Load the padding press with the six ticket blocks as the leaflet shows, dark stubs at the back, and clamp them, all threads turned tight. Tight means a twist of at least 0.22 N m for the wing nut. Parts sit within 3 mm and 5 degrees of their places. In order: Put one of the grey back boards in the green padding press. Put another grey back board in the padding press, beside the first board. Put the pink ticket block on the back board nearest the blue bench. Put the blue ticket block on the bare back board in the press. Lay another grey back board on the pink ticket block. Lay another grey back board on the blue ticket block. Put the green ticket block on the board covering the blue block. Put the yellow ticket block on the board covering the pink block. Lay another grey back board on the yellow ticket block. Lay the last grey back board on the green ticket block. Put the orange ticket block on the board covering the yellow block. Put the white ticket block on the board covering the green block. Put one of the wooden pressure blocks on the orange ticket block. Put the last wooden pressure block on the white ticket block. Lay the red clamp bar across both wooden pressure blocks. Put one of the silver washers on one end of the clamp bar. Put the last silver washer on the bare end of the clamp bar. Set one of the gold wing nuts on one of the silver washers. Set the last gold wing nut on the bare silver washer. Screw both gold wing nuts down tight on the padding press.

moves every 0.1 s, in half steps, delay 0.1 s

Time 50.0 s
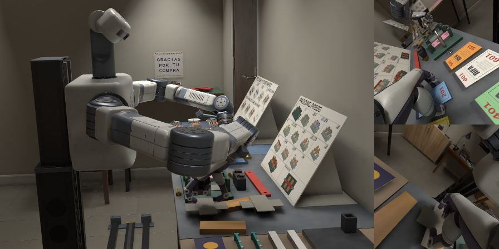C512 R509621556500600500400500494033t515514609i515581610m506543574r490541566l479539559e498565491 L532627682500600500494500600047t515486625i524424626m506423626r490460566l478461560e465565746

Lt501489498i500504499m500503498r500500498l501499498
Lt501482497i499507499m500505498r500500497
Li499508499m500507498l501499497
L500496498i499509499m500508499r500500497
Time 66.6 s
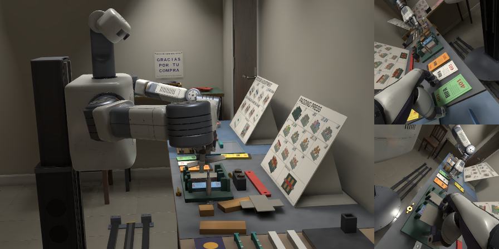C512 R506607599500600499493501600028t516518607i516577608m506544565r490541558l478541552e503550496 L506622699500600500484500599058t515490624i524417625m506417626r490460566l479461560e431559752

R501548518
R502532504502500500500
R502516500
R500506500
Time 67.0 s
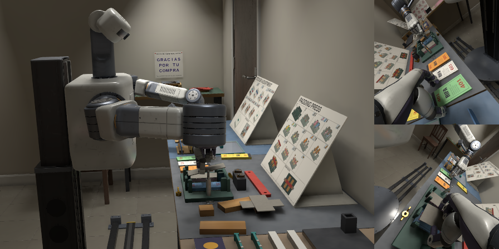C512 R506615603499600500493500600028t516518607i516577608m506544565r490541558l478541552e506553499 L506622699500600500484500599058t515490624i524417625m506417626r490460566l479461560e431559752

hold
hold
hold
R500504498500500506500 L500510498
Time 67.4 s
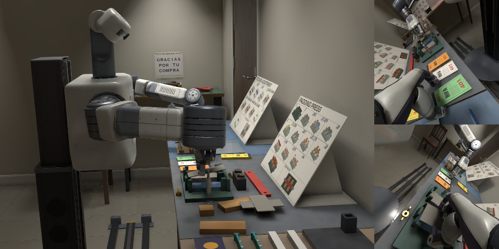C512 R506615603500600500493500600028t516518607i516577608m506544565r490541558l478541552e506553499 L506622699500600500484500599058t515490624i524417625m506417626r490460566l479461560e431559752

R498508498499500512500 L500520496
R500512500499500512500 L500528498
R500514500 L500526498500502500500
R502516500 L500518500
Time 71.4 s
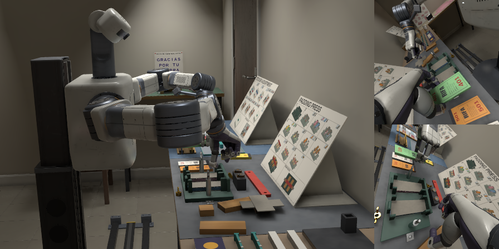C512 R524603586500600501563500578034t515513609i515581611m506543574r490540566l479539559e491549486 L512599646498600500490499599045t515484624i523424625m506424625r490458556l478458551e474553742

R545502459500542500500 L514498375500502502500e617478421
R545502459500542500500 L514502377e610484413
R545502457500542500500 L514506377498502500500e600486406
R545502457498542500500 L514516379498502500500e590490404
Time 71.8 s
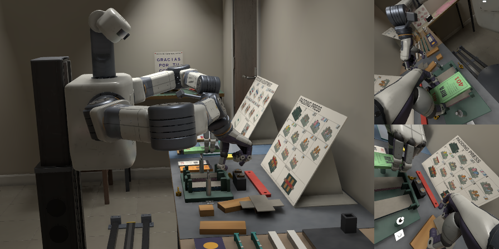C512 R532604578499600501582500558034t515513609i515581611m506543574r490540566l479539559e489549484 L514600623497600501491499600045t515484624i523424625m506424625r490458556l478458551e495550726

R545504459500542500500 L513530391498504500500
R545504459500542500500 L512544409
R545506459500542498500 L510548443
R545508461498542498500e506498502 L504544470
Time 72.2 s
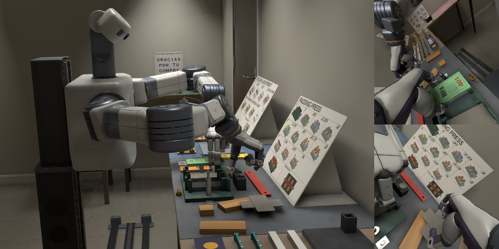C512 R541605570500600501594500533034t515513609i515581611m506543574r490540566l479539559e488550483 L516607605497600500493499600045t515484624i523424625m506424625r490458556l478458551e508551710

R540512464498538500500e510496507 L503528492
R534514470498534500500 L500516500
R523516477500526500500 Lt500484498r500499500
R515516485500520500500
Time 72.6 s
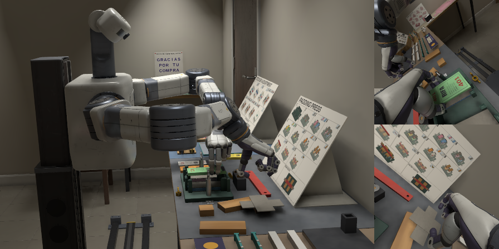C512 R548607564500600500599500511034t515513609i515581611m506543574r490540566l479539559e490550485 L516611604497600500493500600045t515484624i523424625m506424625r490458556l478458551e508553709

R506514492
R502510498
hold
hold
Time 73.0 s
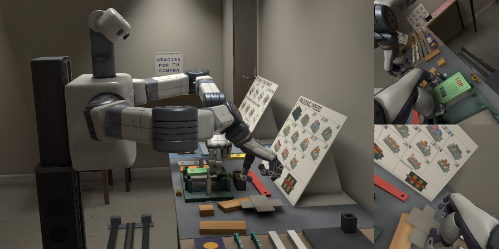C512 R548609563500600501600500507034t515513609i515581611m506543574r490540566l479539559e490551485 L516611604497600500493500600045t514484624i523424625m506424625r490457556l478458551e508553709

hold
L500506500499500508500
L500512500499498514500
L500516500
L500516500
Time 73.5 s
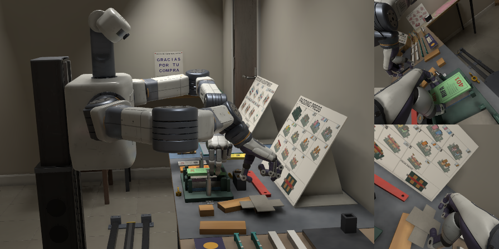C512 R548609563500600500600500507034t515513609i515581611m506543574r490540566l479539559e490551485 L516612604492600500492500600045t514484624i523424625m506424625r490457556l478458551e509555709

L500516500
L502518500
L502522500502500496500
L500524500502500494500
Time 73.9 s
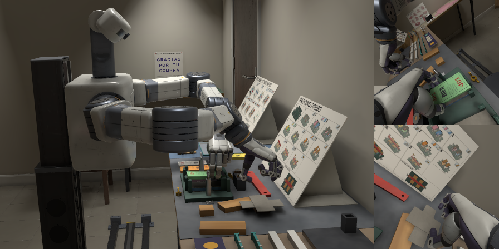C512 R548609563500600501600500507034t515513609i515581611m506543574r490540566l479539559e490551485 L516615604491600499492500600045t514484624i523424625m506424625r490457556l478458551e509557709

L498524500501500492500
L496520500500500494500
L498514500e502500498
L500508500500500498500e500496500
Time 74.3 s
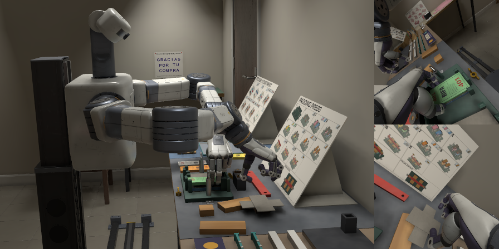C512 R548609563500600500600500507034t515513609i515581611m506543574r490540566l479539559e490551485 L516619604496600500492499600045t514484624i523424625m506424625r490457556l478458551e509558708

L500504500
hold
hold
hold
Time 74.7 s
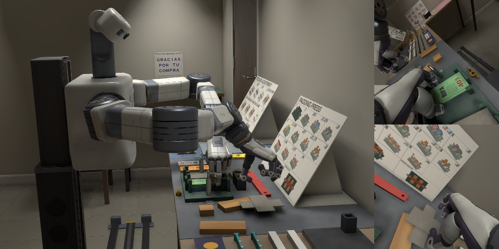C512 R548609563500600501600500507034t515513609i515581611m506543574r490540566l479539559e490551485 L516620604496600500492499600046t514485625i523424626m506423625r490457556l478458551e509558708

Lt501487498i499506499m500505499
Lt500496500i500502500m500502500
Lt500501500i500499500m500499500
Lt500503500i500497500m500497500
Lt500505500i500495500m500495500
Lt501506500i500494500m500494500r500502503l501502502
Lt501503500m500496500r500502506l500501503
Lr500501505l501502505
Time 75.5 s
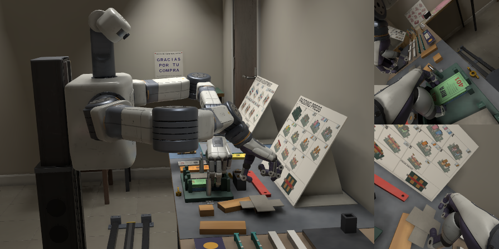C512 R548609563500600501600500507034t515513609i515581611m506543574r490540566l479539559e490551485 L516620604496600500492499600057t514490625i523418626m506418625r490458558l479459552e509558708

R500500502 L500498500r500501503l500501503
R499504512 L500484500r500500502
R498510524 L502468502r500500502l500501503
R498532528 L507452520500502498500r500500502l501501503
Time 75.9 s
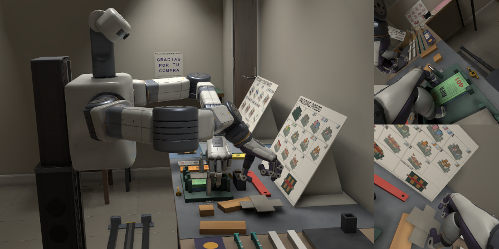C512 R548610565500600501600500507034t515513609i515581611m506543574r490540566l479539559e492551486 L516619604496600500492499600058t515490625i523417626m506417625r490459562l478460556e509557709

R499552522 L511448545r500500502
R499556512 L519460579r500500502l500500502
R500544506 L525478606500504500500e436498586
R500526502e504506502 L528494622500504500500r500501502
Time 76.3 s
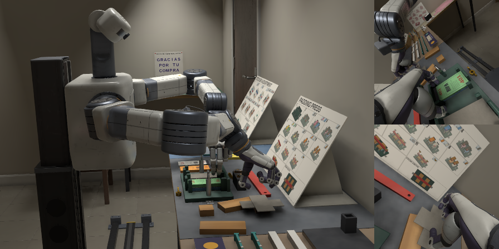C512 R548618568500600501600500507034t515513609i515581611m506543574r490540566l479539559e496555489 L519610614497600500493499600058t515490625i523417626m506417625r490459565l479461559e501554720

R500516502 L530498624500504500500
L530500622500504500500
L530500622500504500500
L530502624502504498500e426508555
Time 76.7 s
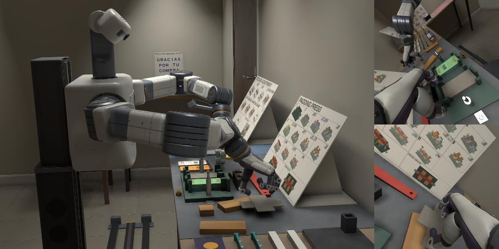C512 R548621569500600501600500507034t515513609i515581611m506543574r490540566l479539559e496555489 L524610637498600500496500600058t515490625i523417626m506417625r490460566l478461560e486558734

L530504624502504498500e433504546
L530504624502504498500e439504538
L530506622500504500500e446508531
L530510622500504500500e452508525
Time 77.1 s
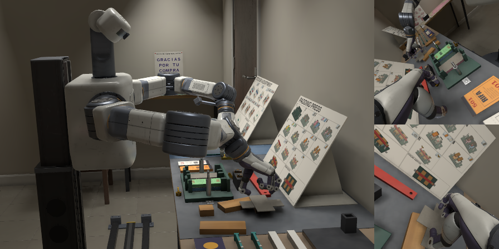C512 R548621568500600501600500507034t515513609i515581611m506543574r490540566l479539559e496555489 L530610660499600500498500600058t515490625i523417626m506417625r490460566l478461560e474559742

L530512624500504500500e461504520
L530516622502504498500
L530520620502504498500
L527528612
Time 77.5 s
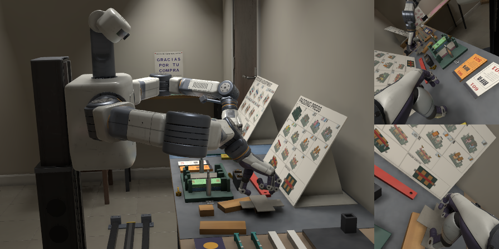C512 R548621568500600501600500507034t515513609i515581611m506543574r490540566l479539559e496555489 L536613683499600500501500600058t515490625i523417626m506417625r490460566l478461560e468560745

L522536598502504500500
L516538569
L509538541
L505526514
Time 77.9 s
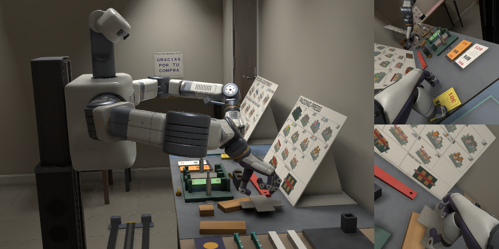C512 R548621569500600500600500507034t515513609i515581611m506543574r490540566l479539559e496555489 L539619700499600500503500600058t515490625i523417626m506417625r490460566l478461560e467563745

L502516504
hold
hold
hold
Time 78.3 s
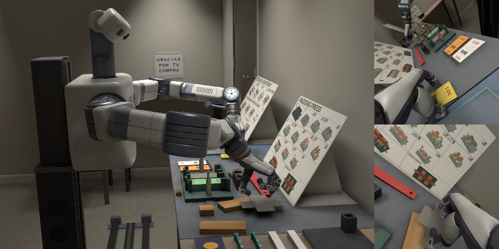C512 R548621568500600501600500507034t515513609i515581611m506543574r490540566l479539559e496555489 L540622701499600500503500600058t515490625i523417626m506417625r490460566l478461560e467563745

L500510498
L498520496500502498500
L498528496
L500526498
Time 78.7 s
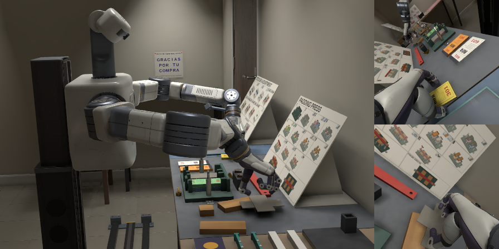C512 R548621568500600501600500507034t515513609i515581611m506543574r490540566l479539559e496555489 L540625701500600501504499600058t515490625i523417626m506417625r490460566l478461560e467564745

L502518498
L500512500
hold
hold
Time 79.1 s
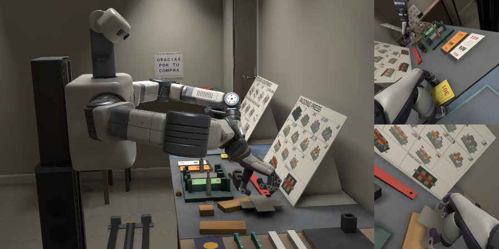C512 R548621568500600501600500507034t515513609i515581611m506543574r490540566l479539559e496555489 L540627700500600500504500600058t515490625i523417625m506417625r490460566l478461560e467565745

L500504500t500495500i501505500m500505500
hold
Li500505500m500505500
Lt500496500i500505500m500505500
Lt500496500i500505500m500505500
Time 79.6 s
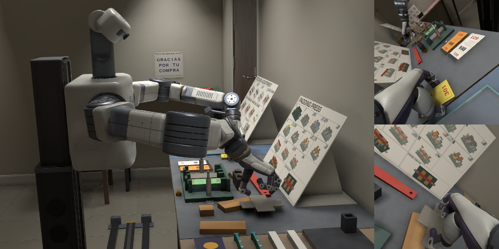C512 R548621568500600501600500507034t515513609i515581611m506543574r490540566l479539559e496555489 L540627700500600500504500600051t515487625i524419626m506422625r490460566l478461560e468565745

Lt500496500i500505500m500505500
Lt500501500i500505500m500499500
Li500506500
hold
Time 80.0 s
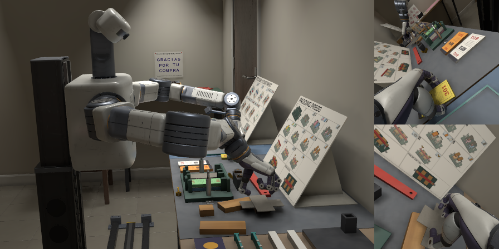C512 R548621568500600501600500507034t515513609i515581611m506543574r490540566l479539559e496555489 L540627700500600500504500600049t515487625i524423626m506423625r490460566l478461560e468565745

Lt500497500i499502500m500502500
Lt501489499i499504499m500505499r500499498l501500499
Lt501483498i499506499m500508499r500500497l501500497
L500502502t501483497i499508498m500507498e502492500
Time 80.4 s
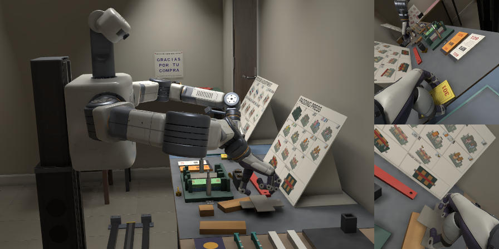C512 R548621568500600501600500507034t515513609i515581611m506543574r490540566l479539559e496555489 L540627700500600500504500600046t515485625i524424626m506424625r490460565l479461559e468565745

L500496502t501483497i499510498m500509498r500500497l501500497
L500488500r500500497l501500497
L500472500r500500497
L498454496500498500500r500500497l500500498
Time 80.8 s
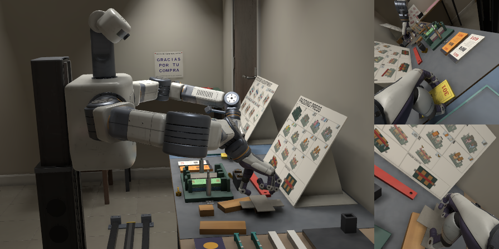C512 R548621569500600500600500507034t515513609i515581611m506543574r490540566l479539559e496555489 L540625700500600500504500600045t515485624i524425625m506425625r491460561l480461555e467563745

L493432488i499509499r500500497l500500498
L488414473
L477412452500498500500
L468418432500496500500r499499498l500499499
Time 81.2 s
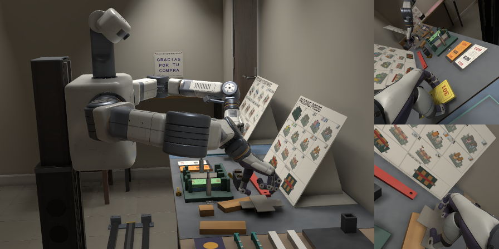C512 R548621568500600501600500507034t515513609i515581611m506543574r490540566l479539559e496555489 L538611696501600501503499600045t515485624i524425625m506425625r491460559l479461553e465560746

L459436415500496500500e490476501
L456450405498496500500
L452468399498496500500r500499499l500499499
L450478397
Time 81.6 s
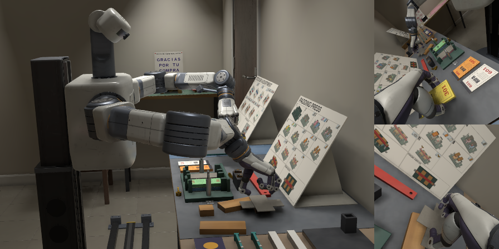C512 R548621568500600501600500507034t515513609i515581611m506543574r490540566l479539559e496555489 L530601679501600501500499600045t515485624i524425625m506425625r490459557l479460552e464557747

L449486395500496500500
L451492395r500498499l500499499
L449498393498496500500e533490486
L449498393e541486481
